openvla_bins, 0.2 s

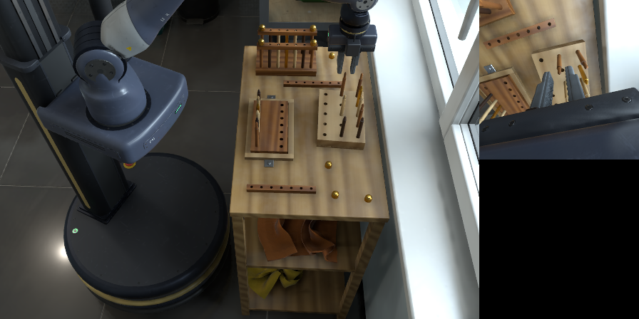R 274 -235 1237, 4 60 80, 100 2 -7, 22. Base. Camera 992, -4 -60 -80

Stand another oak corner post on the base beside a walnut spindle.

129 138 142 128 128 128 50 128 128 128
